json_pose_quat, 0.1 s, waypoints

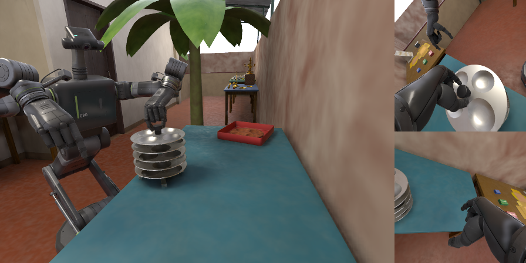R 590 -293 212, 0 21 -98, 100 0 0, 56, tips 15 -1 124, 15 95 125, 6 44 74, -10 40 66, -22 39 59. L 590 -6 204, 0 1 -100, 0 100 1, 24, tips 14 -19 125, 15 -72 125, 7 -45 63, -9 -41 57, -22 -42 51. Base. Camera 1155 -502 407, -58 76 -30, 80 60 -3
{"right": {"position": [0.590, -0.293, 0.212], "rotation": [0.076, -0.705, -0.701, -0.074], "gripper": 0.056, "thumb": [0.015, -0.001, 0.124], "index": [0.015, 0.095, 0.125], "middle": [0.006, 0.044, 0.074], "ring": [-0.010, 0.040, 0.066], "little": [-0.022, 0.039, 0.059]}, "left": {"position": [0.590, -0.006, 0.204], "rotation": [0.002, -0.001, 1.000, 0.003], "gripper": 0.024, "thumb": [0.014, -0.019, 0.125], "index": [0.015, -0.072, 0.125], "middle": [0.007, -0.045, 0.063], "ring": [-0.009, -0.041, 0.057], "little": [-0.022, -0.042, 0.051]}, "base": [0.000, 0.000, 0.000]}

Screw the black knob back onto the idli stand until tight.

{"right": {"position": [0.590, -0.292, 0.213], "rotation": [0.073, -0.708, -0.698, -0.074], "thumb": [0.015, -0.002, 0.124], "index": [0.014, 0.095, 0.125], "little": [-0.020, 0.039, 0.059]}, "left": {"position": [0.588, -0.004, 0.204], "rotation": [0.002, -0.137, 0.991, 0.000], "gripper": 0.028, "thumb": [0.015, -0.016, 0.124], "index": [0.015, -0.075, 0.125], "middle": [0.007, -0.044, 0.068], "ring": [-0.010, -0.041, 0.060], "little": [-0.022, -0.040, 0.053]}}
